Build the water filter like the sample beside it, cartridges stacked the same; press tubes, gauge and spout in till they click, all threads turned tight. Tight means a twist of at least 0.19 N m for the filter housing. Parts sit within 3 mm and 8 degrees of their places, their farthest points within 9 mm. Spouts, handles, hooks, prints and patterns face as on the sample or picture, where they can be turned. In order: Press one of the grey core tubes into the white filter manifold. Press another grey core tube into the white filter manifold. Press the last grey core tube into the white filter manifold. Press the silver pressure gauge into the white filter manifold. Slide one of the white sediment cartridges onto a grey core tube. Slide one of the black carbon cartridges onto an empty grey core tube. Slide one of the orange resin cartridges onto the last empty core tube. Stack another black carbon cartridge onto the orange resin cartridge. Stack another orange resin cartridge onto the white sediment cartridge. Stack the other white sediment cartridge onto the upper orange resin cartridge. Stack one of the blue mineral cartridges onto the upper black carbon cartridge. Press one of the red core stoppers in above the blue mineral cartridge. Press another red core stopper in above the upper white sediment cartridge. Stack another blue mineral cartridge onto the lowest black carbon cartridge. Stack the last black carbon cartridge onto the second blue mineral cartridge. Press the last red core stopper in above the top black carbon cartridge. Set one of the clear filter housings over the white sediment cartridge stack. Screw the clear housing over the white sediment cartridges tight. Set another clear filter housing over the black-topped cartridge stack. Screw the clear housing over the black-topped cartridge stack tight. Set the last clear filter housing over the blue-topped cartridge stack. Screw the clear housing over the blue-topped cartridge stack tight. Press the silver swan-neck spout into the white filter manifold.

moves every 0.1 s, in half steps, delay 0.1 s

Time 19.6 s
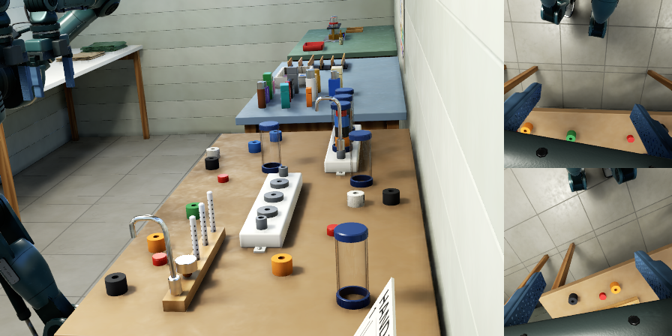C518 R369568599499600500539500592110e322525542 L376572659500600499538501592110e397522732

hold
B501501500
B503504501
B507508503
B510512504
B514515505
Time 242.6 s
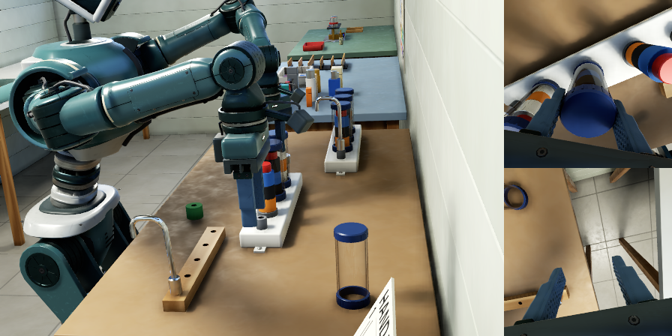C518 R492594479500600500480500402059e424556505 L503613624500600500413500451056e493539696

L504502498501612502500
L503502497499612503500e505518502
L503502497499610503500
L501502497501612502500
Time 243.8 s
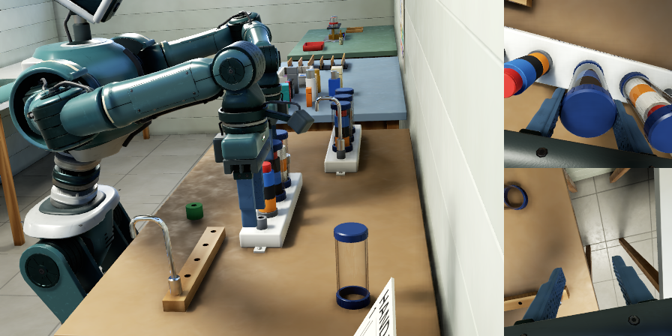C518 R492594479500600500480500402059e424557505 L504613623500600498538502592056e496550699

L502502499504610500500
L502502499504612500500
L502502499502602499500
L502502499502562499500
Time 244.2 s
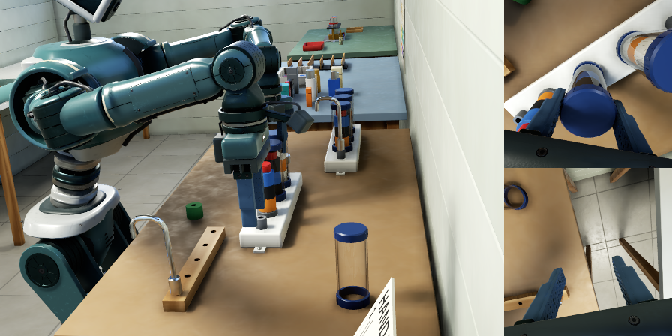C518 R493594479500600500480500402059e424557505 L504613623499600500592501538056e496553699

L502502499501522497500
hold
hold
L502502499501502497513
hold
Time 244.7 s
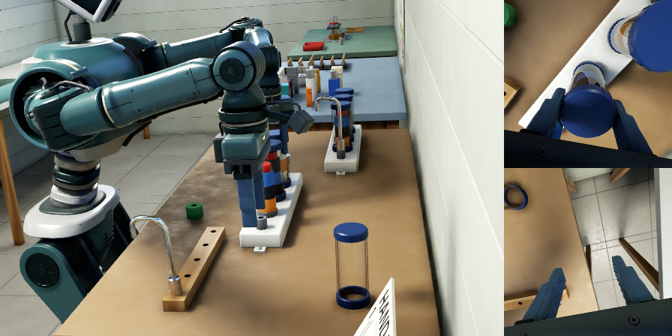C518 R493594479500600500480500402059e424557505 L504613623499600500596501529056e497553699

hold
hold
L500498500500490500500
L500498500500450500500e497486499
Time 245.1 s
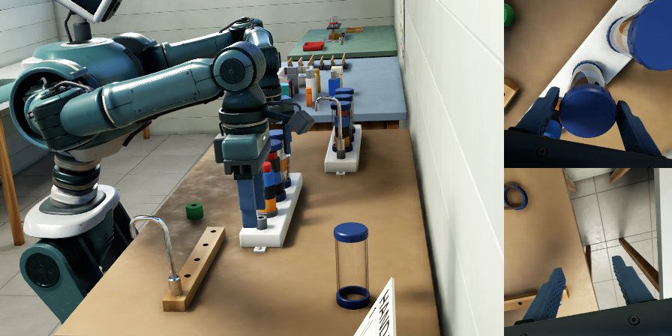C518 R493594479500600500480500402059e424557505 L504613623500600500596500529069e497553698

L500498500500410500500
L500498500499392498500
L501500502499390498500
L501500502500390500500
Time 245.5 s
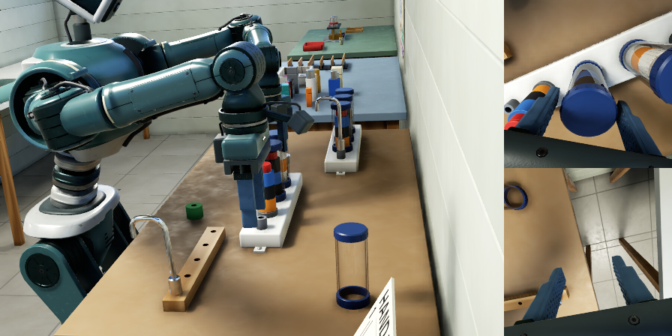C518 R493594479500600500480500402059e424557505 L504613623500600500558500581069e496550698

L500500500500390500500e497484497
L499500498501392497500
L500500500501392497500
L500500500499392498500
